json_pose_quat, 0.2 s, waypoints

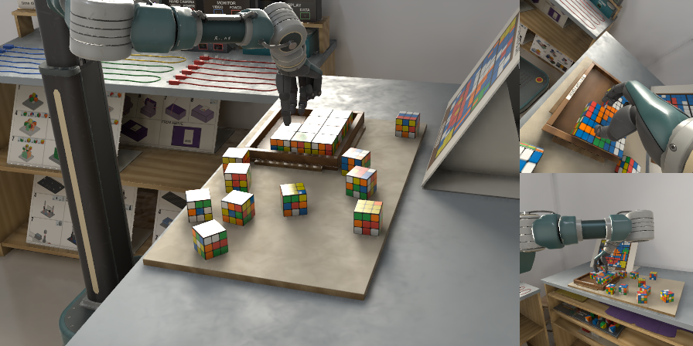R 483 -93 94, -1 -6 -100, -3 100 -6, 50, tips 15 14 125, 24 79 126, 6 79 125, -10 40 66, -22 40 59. Base. Camera 942 -1360 657, -35 82 -46, 93 36 -6
{"arm": {"position": [0.483, -0.093, 0.094], "rotation": [0.007, 0.015, -0.999, 0.028], "gripper": 0.050, "thumb": [0.015, 0.014, 0.125], "index": [0.024, 0.079, 0.126], "middle": [0.006, 0.079, 0.125], "ring": [-0.010, 0.040, 0.066], "little": [-0.022, 0.040, 0.059]}, "base": [0.000, 0.000, 0.000]}

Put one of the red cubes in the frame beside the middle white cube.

{"arm": {"position": [0.522, -0.110, 0.094], "rotation": [0.007, 0.011, -1.000, 0.015], "middle": [0.006, 0.079, 0.126], "ring": [-0.010, 0.040, 0.065], "little": [-0.021, 0.040, 0.059]}, "base": [0.000, -0.001, 0.001]}
